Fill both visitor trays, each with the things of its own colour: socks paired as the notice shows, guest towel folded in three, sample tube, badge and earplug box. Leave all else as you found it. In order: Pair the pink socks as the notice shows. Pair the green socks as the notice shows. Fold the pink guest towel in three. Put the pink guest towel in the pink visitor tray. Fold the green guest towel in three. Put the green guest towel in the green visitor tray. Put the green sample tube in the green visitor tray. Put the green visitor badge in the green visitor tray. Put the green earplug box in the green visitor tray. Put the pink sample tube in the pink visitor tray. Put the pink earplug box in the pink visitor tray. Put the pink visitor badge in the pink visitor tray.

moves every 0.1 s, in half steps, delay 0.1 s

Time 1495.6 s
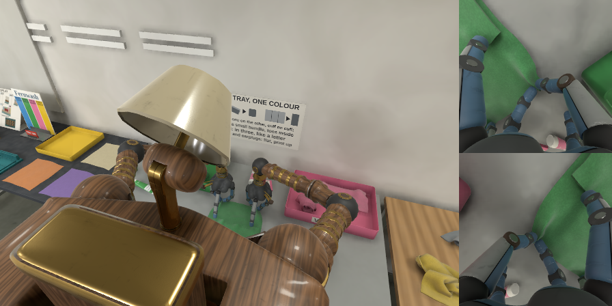C536 R534769493500600500406500534001t500491679i616500677m499512679r385500677e597681411 L488769507500600500405500532002t500513675i618500676m500491673r384500677e393667477

R496472485503500500500 L496470485503498500500i498500501
R495474484 L495472486
R495476484 L496472485503500500500
R495474484501500498500 L496474482e493482500
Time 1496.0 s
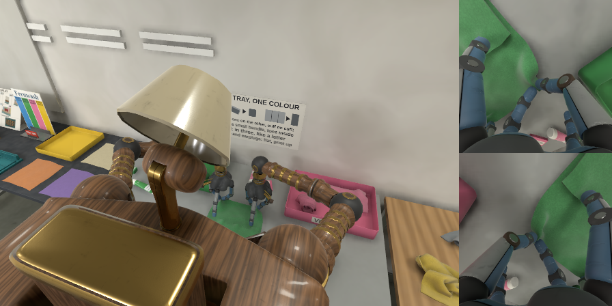C536 R533763490500600502406500533001t500491679i616500677m499512679r384500677e599679409 L487763504501600502405500531002t500513675i616500677m500491673r384500677e390663477

R494474481504500498500 L495474479504500498500e493480500
R494474478 L494474478
R493474475503498500500e511482495 L493474475503500500500
R492476474503498500500e512482494 L493476475503500500500
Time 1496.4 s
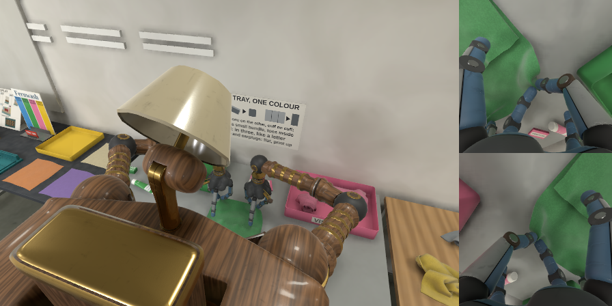C536 R531757486501600504406500533001t500491679i616500677m499512679r384500677e602677408 L485757500502600505405500531002t500513675i616500677m500491673r384500677e386659476

R493478473503500500500e509490494 L493476475503500500500
R493478473504500498500e506498495 L492478474504500498500
R493480473e506496495 L493482473
R492484474503498500500 L493484473503500500500
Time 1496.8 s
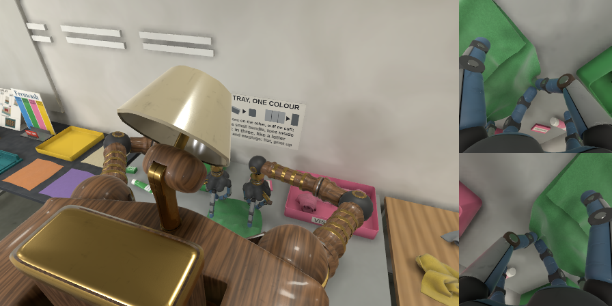C536 R530753480503600507406500533001t500491679i616500677m499512679r384500677e605673406 L484753495503600508405500531002t500513675i616500677m500491673r384500677e382655475

R493486473504498498500 L493486473504500498500
R492488470504500498500 L491488471504500498500
R491488469504500498500 L489488470504500498500
R489490467504500498500 L491488469504500498500
